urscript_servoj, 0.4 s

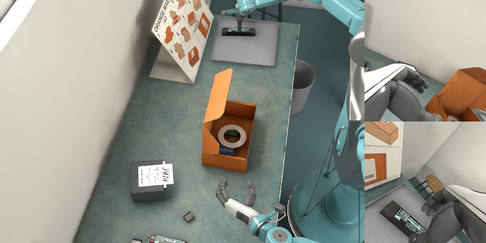R joints 100 56 -94 80 54 -94 107, 586 -486 862, 0 0 -100, 15 -99 0, 51, tips 15 14 125, 21 80 125, 4 79 125. L joints -30 69 36 112 146 -35 3, 465 343 962, 16 -95 -26, -99 -17 0, 58, tips 15 -10 124, 22 -84 126, 5 -84 125. Torso joints 207. Base. Camera 429 959 2114, 18 -57 -80, -97 -24 -5
servoj([1.7393, 0.9732, -1.6464, 1.3993, 0.9425, -1.6355, 1.8629]) # right
rq_move(120) # right
set_thumb([0.015, 0.014, 0.125]) # right
set_index([0.021, 0.080, 0.125]) # right
set_middle([0.004, 0.079, 0.125]) # right
servoj([-0.5323, 1.1994, 0.6286, 1.9467, 2.5436, -0.6122, 0.0524]) # left
rq_move(101) # left
set_thumb([0.015, -0.010, 0.124]) # left
set_index([0.022, -0.084, 0.126]) # left
set_middle([0.005, -0.084, 0.125]) # left
set_torso([0.207])
set_base([0.000, 0.000, 0.0000])

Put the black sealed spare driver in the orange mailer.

servoj([1.6865, 0.9615, -1.6506, 1.3831, 0.9222, -1.5909, 1.8918]) # right
rq_move(121) # right
